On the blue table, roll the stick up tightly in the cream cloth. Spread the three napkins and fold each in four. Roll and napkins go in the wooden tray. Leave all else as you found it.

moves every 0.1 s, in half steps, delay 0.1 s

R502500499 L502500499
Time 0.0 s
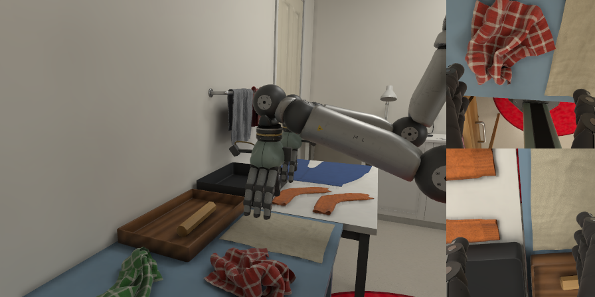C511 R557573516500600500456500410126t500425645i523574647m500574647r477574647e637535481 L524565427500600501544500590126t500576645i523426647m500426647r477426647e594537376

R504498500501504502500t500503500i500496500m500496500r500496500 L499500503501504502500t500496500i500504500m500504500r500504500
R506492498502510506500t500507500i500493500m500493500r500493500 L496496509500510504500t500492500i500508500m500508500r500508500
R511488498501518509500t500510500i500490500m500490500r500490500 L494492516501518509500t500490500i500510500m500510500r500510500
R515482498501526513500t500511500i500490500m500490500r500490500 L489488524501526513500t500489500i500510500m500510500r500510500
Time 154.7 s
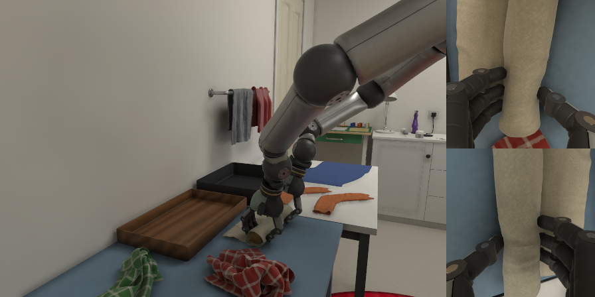C511 R545606497467594496416473548038t500471645i523528647m500527647r477525647e630507531 L525605465487594531583527452037t500529645i523475646m500474647r477474647e540496379

R508496497t500527490i500485496m500486496r500487496 L506498498
R512496497 L512496497t500476492r500512497
R517496494i500486497e504492510 L517494494
R522496490 L521496489t500477492i500511497
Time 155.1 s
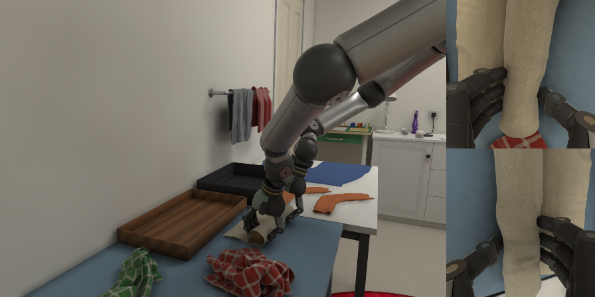C511 R547605496467594496416473548037t500472645i523527646m500527646r477525647e632506532 L528604465487594531583527452037t500529645i523476646m500474647r477474647e540495378

R525496487 L525498487m500512497e496494490
R531498485 L530498483e496494490
R534498483499500498500 L534498483499500498500
R536500482497500495500t500526490 L536500482497500495500r500511497
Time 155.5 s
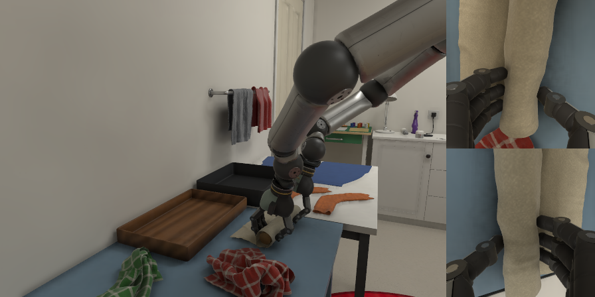C511 R553604493467594496416473548037t500472645i523527646m500527646r477525646e636506534 L534603461487594531583527452037t500529645i523476646m500474647r477474647e539495375

R536500482496500490500i500487497 L536500482495500492500t500478493
R534500483493500485500 L534500483491500487500
R532500484490500480500 L532500484488498481500
R529500486487500475500 L528500484486500478500
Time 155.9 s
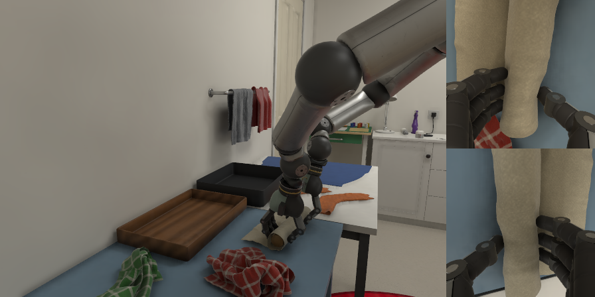C511 R561604489477597490414485549037t500472645i523527646m500527646r477525647e636506534 L541603458497597525586515451037t500529645i523476646m500474647r477474647e540496375

R526500488486500474500 L524500489486500474500
R521500492484498472500 L520500490484500472500i500509498e500490540
R516502492486498471500 L516500492483500473500
R511502495486500471500 L510500494483500473500
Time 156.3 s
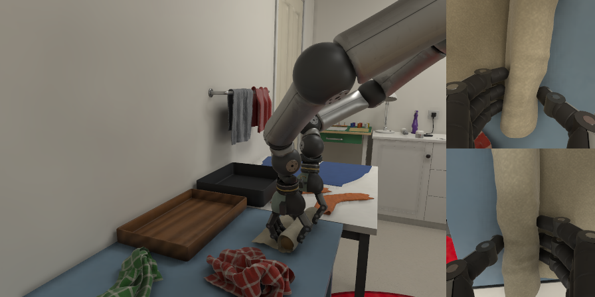C511 R566604487497598479413508549036t500472645i523526646m500526646r477525647e630506531 L546603455517598513586492450036t500528645i523477646m500474647r477474647e540495382

R508500497485500469500t500525491m500487497r500487496 L507502496484500472500t500479493
R503500498486500471500 L502504496483500473500t500480493m500511497
R500504500488500474500 L499504498484500475500t500481494r500511497
R500504500489500479500 L502506499486500478500i500507498
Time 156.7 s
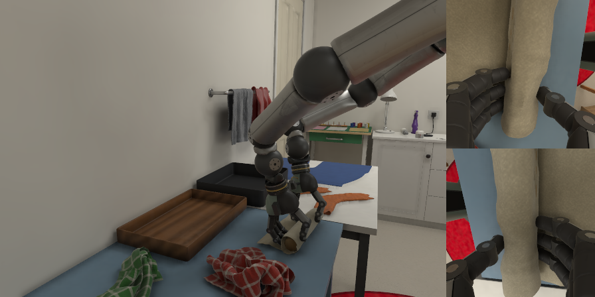C511 R567604487517593467418532547036t500473644i523525646m500526647r477526647e618505522 L547603455537593502582468452036t500528645i523478646m500474647r477473647e545495397

R500504500492500484500t500523492i500489498m500488497e445480459 L502506499490500485500t500482494r500510497
R498504501r500487496 L499504498m500510497e525496550
R498504501504498502500i500490498 L501506497500500504500e494494494
R502504499507500507500e513496520 L501504497504500510500
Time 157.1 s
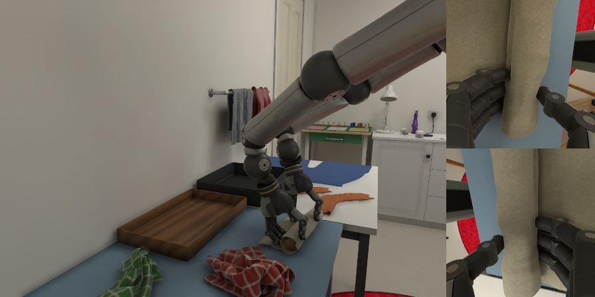C511 R566604487523591464420538545036t500473644i523525646m500526647r477526647e612502518 L547604455543590499580462454036t500528645i523478646m500474647r477474647e549495406

Rt500522493 L501504497504500507500
Lt500481494m500511497r500511497
Rr500488497
Rm500489497
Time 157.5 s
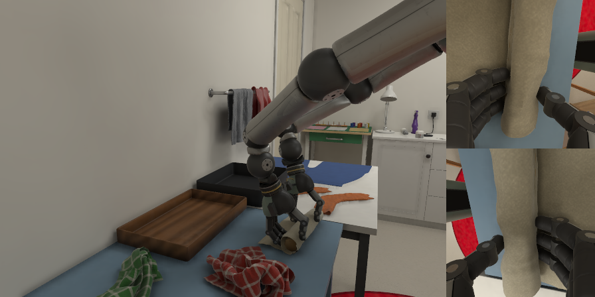C511 R566604487521592465419536546036t500473644i523525646m500526647r477526647e613502520 L547603455541591500581464453036t500528645i523478646m500474647r477474647e547494402

R500504500501500502500t500520493i500492498m500490497r500489497 L500506500499500503500t500482495i500506499m500509498r500510498
R498504501502502503500t500510497i500497499m500496498r500496498 L497504499t500491498i500499500m500503499r500504499
R496504500503502505500t500498500i500505501m500503500r500504500 L496504500503502505500t500502500i500492501m500496500r500497500
R494502502504500507500t500493501i500508501m500507500r500507500 L494504502504502507500t500507500i500489501m500493500r500494500
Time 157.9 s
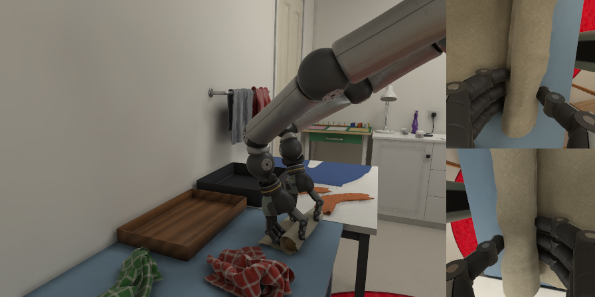C511 R566604487519592466419534547037t500472644i523526646m500527646r477526647e614502522 L546603455539592501581466452037t500528645i523476646m500473647r477473647e547494402

R496502500505500508500t500492501i500509501m500507500r500508500 L494502502504500510500t500508500i500489501m500492500r500493500
R497500499506500510500i500505500m500505500r500505500 L496500500506500513500t500507500i500494500m500495500
R500498500508500512500m500502500 L501496497509500513500t500503500r500497500
R502494499510500515500t500499500 L502494496510500515500r500499500
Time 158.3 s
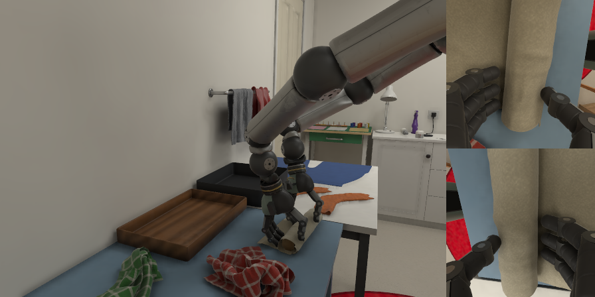C511 R564604488512595470416526548050t500466645i523533647m500533647r477533647e618502525 L545603456532595504583474451050t500535645i523467647m500467647r477467647e543494395

R505486497508500516500 L505486497510500515500
R507476496508502516500 L508476497510500515500
R510470496509500518500 L508470497511500517500
R510468494510500520500 L508468495509500518500
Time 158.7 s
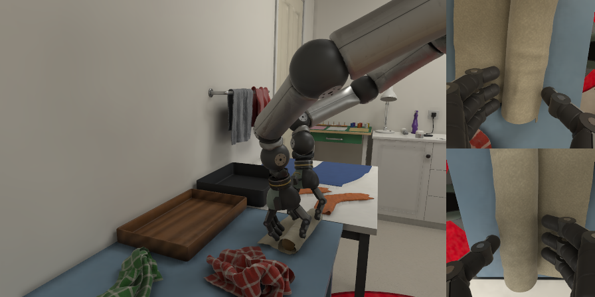C511 R565599487500597477414512550050t500465645i523533646m500533647r477533647e627502533 L546598456520597512586489450050t500535645i523467646m500467647r477467647e539492383

R508474495510500515500 L508474495510500515500
L507488496
R503500498501500502500 L502498496501500502500
L500502500
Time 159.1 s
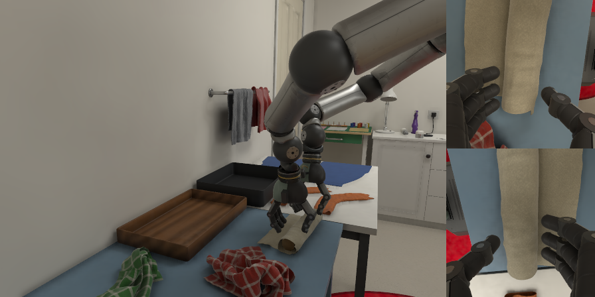C511 R566596487493598481414503550050t500465645i523533646m500533647r477533647e631501536 L547595455513598516586497449050t500535645i523467646m500467647r477467647e537491378

hold
hold
hold
L503502498
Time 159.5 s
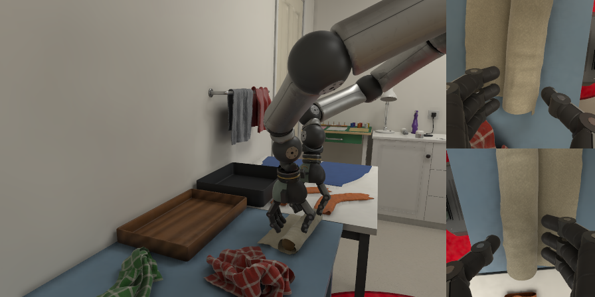C511 R566596487493598481414503550050t500465645i523533646m500533647r477533647e631501536 L547595455513598515586497449050t500535645i523467646m500467647r477467647e537491378

L503502498
hold
hold
R505496497503502505500t500502500i500499500m500499500r500499500 L505496497503502505500t500499500i500501500m500501500r500502500
R508492495506504510500t500505500i500495500m500495500r500495500 L508492495506504510500t500495500i500505500m500505500r500505500
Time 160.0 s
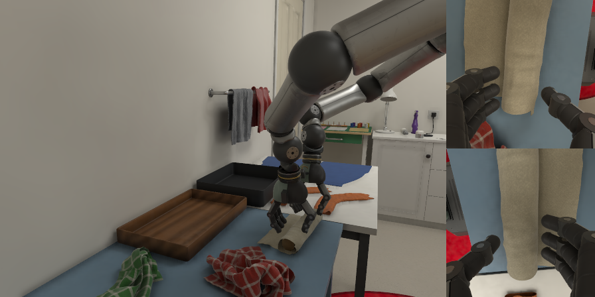C511 R566596487493598482414503550050t500465645i523533646m500533647r477533647e632501536 L547595455513598516586497449050t500535645i523467646m500467647r477467647e537491377

R513492494508502512500t500509500i500492500m500492500r500492500 L512492492508502512500t500492500i500508500m500508500r500509500
R515496493508500512500t500511500i500489500m500489500r500489500 L513496491508500512500t500489500i500511500m500511500r500511500
R512500492506500513500t500513500i500488500m500488500r500488500 L512500492508500512500t500488500i500512500m500512500r500512500
R509502492506500513500t500513500i500488500m500488500r500488500 L509502492506500513500t500488500i500512500m500512500r500512500
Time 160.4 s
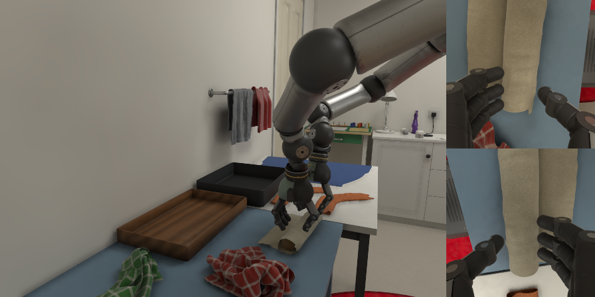C511 R569594486484598487415493551034t500474645i523525646m500525647r477525647e637502538 L549593454504598521585508448034t500527645i523475647m500475647r477476647e537491371

R506504494506500510500t500509500i500492500m500492500r500492500 L506506494506500510500t500488500i500511500m500511500r500508500
R503508498505500508500t500508497i500496499m500496499r500496499 L503508498505500508500t500495500i500505500m500505500r500506500
R503510498503500505500t500502500i500499500m500499500r500499500 L502508499503500505500t500495500i500505500m500504500r500505500
R503510498502500503500t500503500i500497500m500496500r500496500 L502508499502500503500t500497499i500502499m500502499r500503499
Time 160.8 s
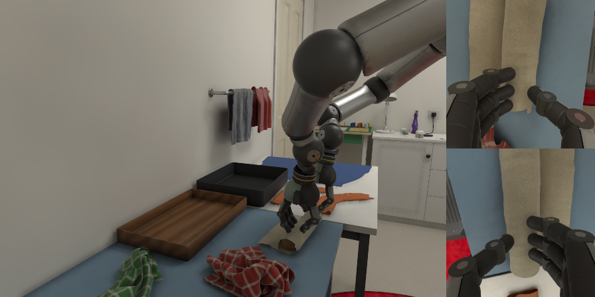C511 R569595485477597491415485551013t500484644i523516646m500516646r477515646e640503539 L550594453497597525584516449013t500517645i523486647m500486647r477485647e537492369

R502508499t500507498i500497499m500496499r500496499e497496502 L501508497t500491497i500505498m500506498r500506498
R500506500t500517492i500491497m500491497r500490497 L502508499t500498500i500501500m500501500r500501500
R500506500t500500501i500498500m500498500r500499500 L502508499t500496498i500502499m500502499r500503499
R503508498t500503499i500499500m500498500r500498500 L502508499t500502502i500499501m500499501r500498501e499496506
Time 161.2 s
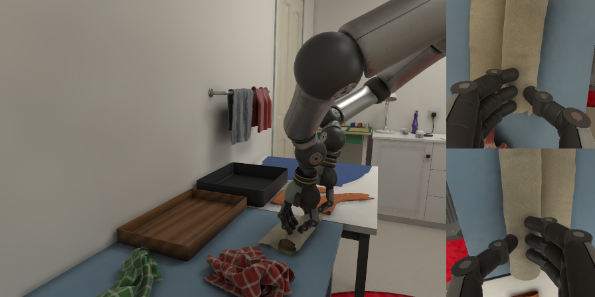C511 R569596485476597492416483551000t500493641i523511645m500510645r477510645e640503539 L550596453496597526584517449005t500512644i523489646m500489646r477489646e538493368

R502508499t500492504i500502502m500502502r500503502 L502506499e499496506
R502506499r500502501 L502506499e499498503
R501506497 L502508499r500499500
R501506497 L502506499
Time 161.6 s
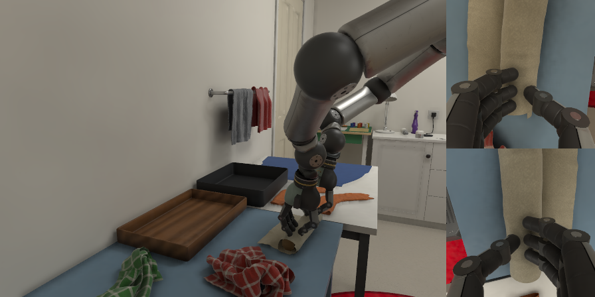C511 R570598485476597492415483551006t500488644i523512646m500512647r477511647e640503538 L550597453496597526584517449007t500513645i523488646m500488647r477488647e538493369

R502506499 L502504499
hold
R495504503 L494504502
R488504508r500502501 L487502506
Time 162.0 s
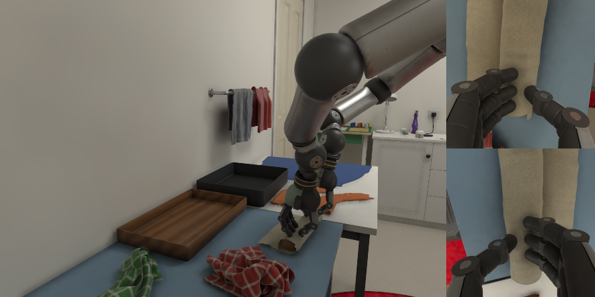C511 R569598485476597492416483551008t500487645i523512647m500512647r477511646e639503538 L550597453496597526584517449008t500514645i523488646m500488647r477488646e538493369

R485504510 L485502507r500499501
R485504510r500504502 L484504508
R487508509 L484506508
R488508508r500504502 L485506507
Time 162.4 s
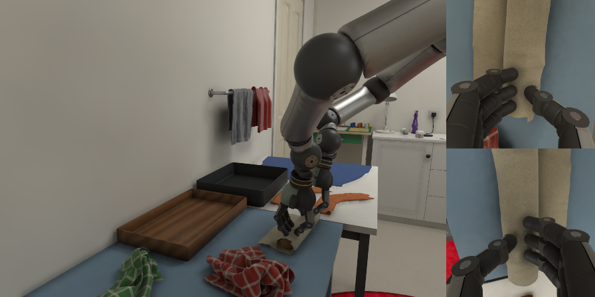C511 R566598487476597492416483551008t500487645i523512647m500512647r477511646e638503538 L546597455496597526584517449008t500514645i523488646m500488647r477488646e538493371

R487508506 L487506506
R485504507 L488502508
R485500507 L485500507
R487498509r500499500 L485498507t500500499
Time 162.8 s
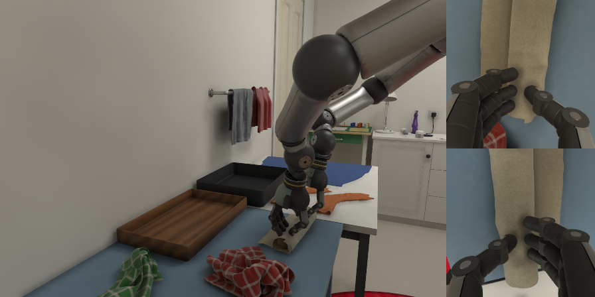C511 R563599489476597492415483551008t500486645i523512647m500512647r477514647e636503537 L543598457496597526584517449007t500514645i523488646m500488647r477487647e538493373

R485498510r500498499 L485498507
R484498508 L484500508
R485502507 L484500508
R485504507 L485502507t500501500e497492514
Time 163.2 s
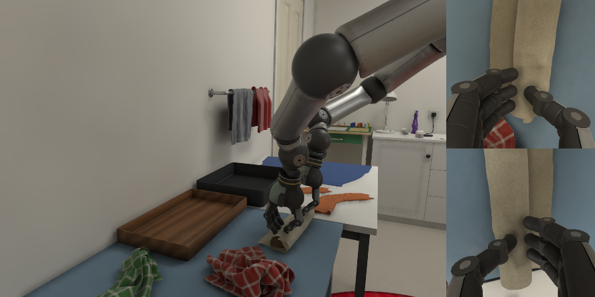C511 R559598491476597492416483551008t500487645i523512647m500512647r477513647e634502537 L540597459496597526584517449007t500513644i523488646m500488647r477487647e538492374

R487506506 L487506509e498492515
R487508506 L487506509t500502501
R487508506t500498501 L487506506
R487508509t500497501 L485506507
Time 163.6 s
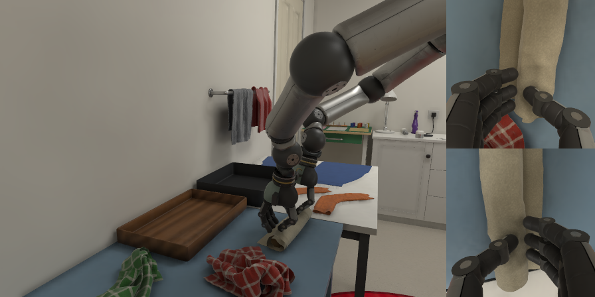C511 R556598493476597491415483551006t500488644i523512647m500512647r477513647e632502536 L536597461496597526584517449006t500512644i523488646m500488647r477487647e538491377

R487510509 L485508507t500503502
R485512507t500496502 L485510507t500504502
R487512506t500495502 L487510506
R488512508t500494503 L489510505t500505503
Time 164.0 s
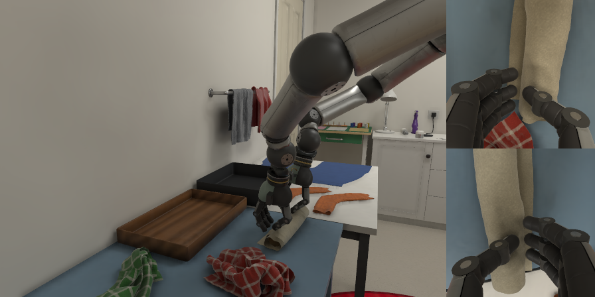C511 R552599495476597491416483551005t500489643i523512647m500512647r477513647e630502534 L532598463496597526584517449006t500512644i523488646m500488647r477487647e538492380

R488510508t500494503e486494497 L489510505t500505502
R489506505t500495502 L487506506t500504502
R494504502 L493504504
Lt500502501
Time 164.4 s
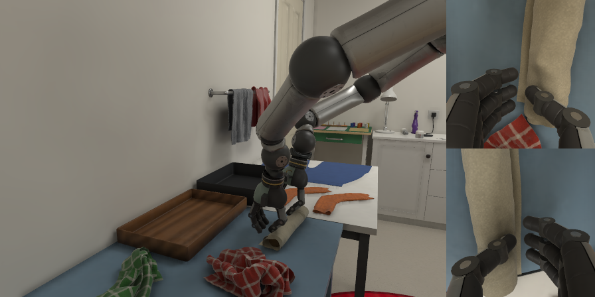C511 R549600496476597492415483551009t500485646i523512647m500512647r477513647e628502534 L530599465496597525584517449010t500516646i523488646m500488647r477487647e539492382

Lt500499499
Lt500498499
Rt500499500 L501500497t500497499
R499494498 L498494497t500498499
R497486495t500500499 L495484496
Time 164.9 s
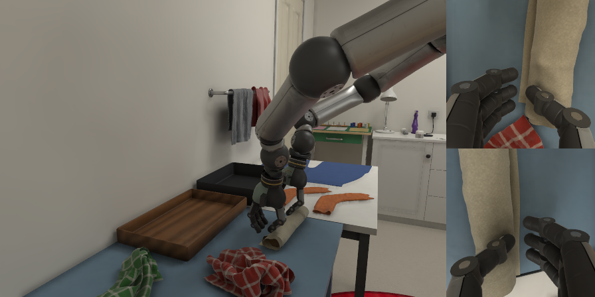C511 R549600496476597492415483551010t500484646i523512647m500512647r477513647e628501534 L530599465496597525584517449009t500515646i523488646m500488647r477487647e538492381

R503480493t500501499 L503480493
R513480491t500502499 L515480490
R526482488 L527482487
R534486483t500502500 L532486484e492488484
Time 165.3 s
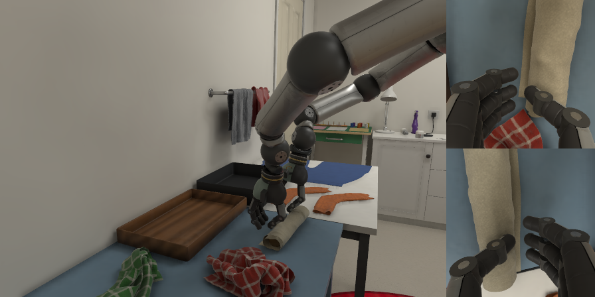C511 R551596495476597492416483551009t500485645i523512647m500512647r477513647e630500536 L531595463496597526584517449008t500514645i523488646m500488647r477487647e537490378

R536496482 L537494483
R531504485 L531502485
R522510490 L523512488
R512514492 L512514492
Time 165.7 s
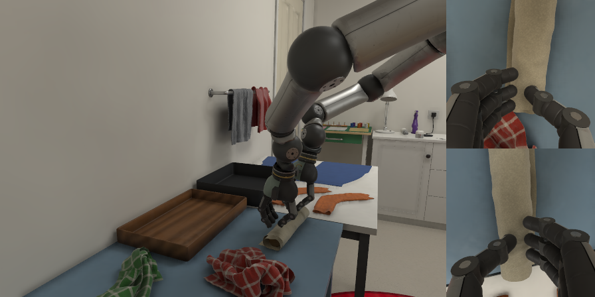C511 R558595492476597492416483551008t500486645i523512647m500512647r477513647e634501537 L538594460496597526584517449008t500514645i523488646m500488647r477487647e537490375

R507514496 L505514497
R503512498 L502514499
R502512499 L503512498
R502510499 L503508498
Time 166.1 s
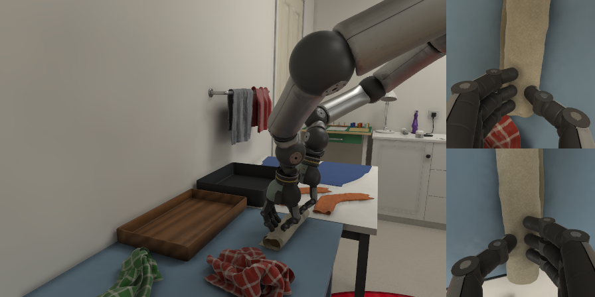C511 R558597491476597492416483551008t500486645i523512647m500512647r477513647e634503537 L539597460496597526584517449008t500514645i523488646m500488647r477487647e537492375

hold
Rr500499500 L500502500
R496502500 L497502502
R489502505 L490502506r500501499
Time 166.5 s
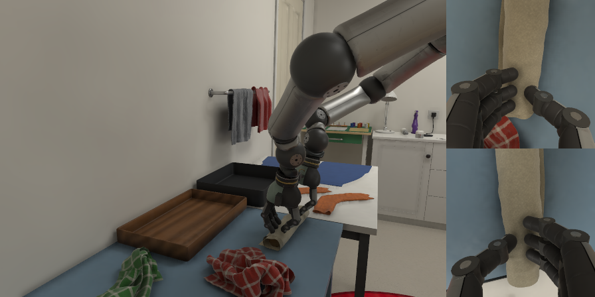C511 R558598491476597492416483551008t500486645i523512647m500512647r477513646e634503536 L539597460496597526584517449008t500514645i523488646m500488647r477487647e538492375

R485502507 L485500507
R487500509 L485500507
R488502508e487490499 L487502506
R488504508 L487504506
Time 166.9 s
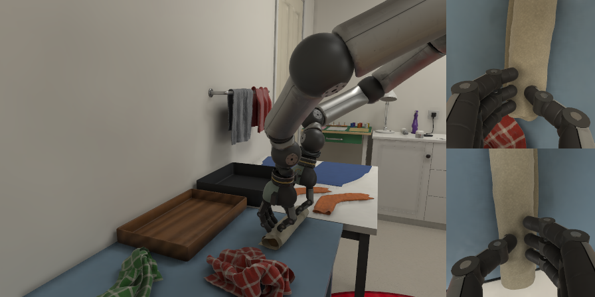C511 R555598493476597491415483551008t500486645i523512647m500512647r477512646e632502536 L536597462496597526584517449007t500513645i523488646m500488647r477489646e538492377

R487506509 L487506506r500499501
R485506507 L485506507
R485504507 L485502507
R487502509t500499500 L485500507
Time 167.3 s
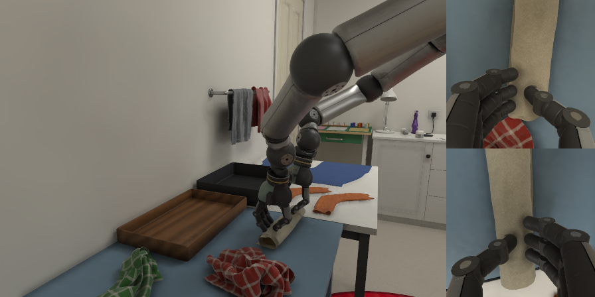C511 R552598495476597491415484551007t500487645i523512647m500512647r477512646e630501535 L532598463496597526584517449007t500513645i523488646m500488647r477488647e538492379

R487500509 L488498508
R487500509 L488498508
R487500509 L488500508t500501500
R487502506 L487500506
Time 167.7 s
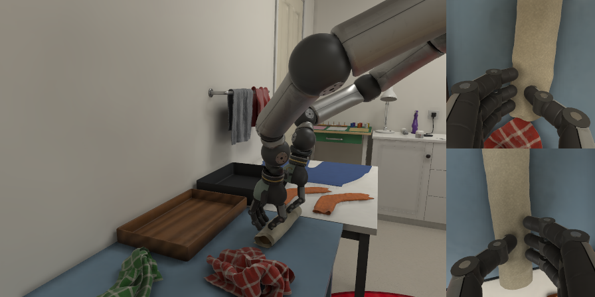C511 R549598497476597491415484551008t500486645i523512647m500512647r477512646e628501534 L529597465496597526584517449007t500513645i523488646m500488647r477487647e538491381

R487504506 L485502507t500501501
R487506506 L485504507
R487506506 L487504506
R490504506t500498501 L489504505t500502501
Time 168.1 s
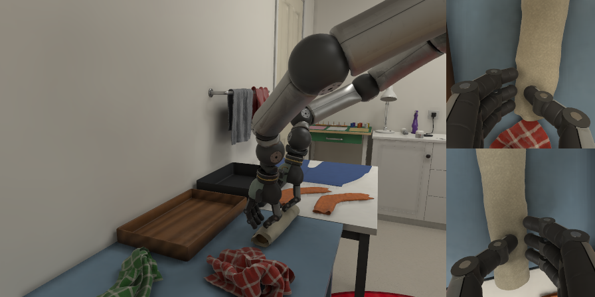C511 R546598498476597491415484551006t500488644i523512647m500512647r477512646e626500533 L526597467496597526584517449007t500513645i523488646m500488647r477487647e539491384

R493504504t500497502
L497504499
Lt500503501e497494507
hold
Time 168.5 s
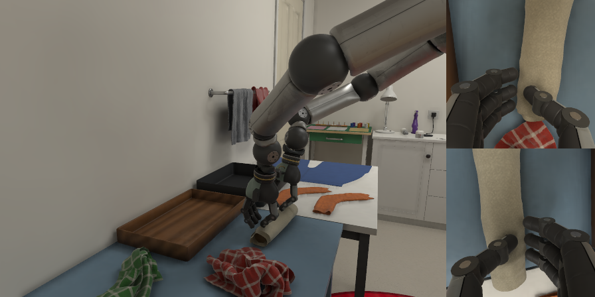C511 R544598499476597492415483551007t500487644i523512647m500512647r477512646e625500533 L525597468496597526584517449007t500513645i523488646m500488647r477487647e539491385

Rt500496502
Rt500494502i500502500m500502500r500502500 Lt500505501i500499500m500498500r500499500
R501502494t500490502i500505500m500505500r500505500 L504502495t500509501i500495500m500495500r500496500
R501500494t500485501i500508500m500508500r500509500 L505498492t500513501i500492500m500491500r500492500
